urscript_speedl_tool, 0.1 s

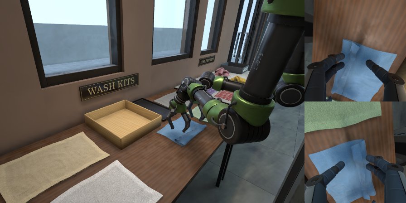R 279 475 870, 14 98 -11, 60 -17 -78, 50, tips 0 -34 145, 12 33 146, -12 33 146. L 156 476 748, 12 99 -12, -85 17 50, 50, tips 0 34 145, 12 -33 147, -12 -33 146. Base. Camera 546, 2 41 91, 100 -4 0

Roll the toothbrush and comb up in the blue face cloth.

speedl(in_tool([0.034, 0.079, 0.018, -0.24, 0.04, 0.31]), a=5) # right
rq_move(154) # right
set_thumb([0.000, 0.000, 0.000]) # right
set_index([0.000, 0.000, 0.000]) # right
set_middle([0.000, 0.000, 0.000]) # right
speedl(in_tool([0.036, -0.060, 0.010, 0.24, 0.03, -0.31]), a=5) # left
rq_move(154) # left
set_thumb([0.000, 0.000, 0.000]) # left
set_index([0.000, 0.000, 0.000]) # left
set_middle([0.000, 0.000, 0.000]) # left
set_base([0.000, 0.000, 0.00])
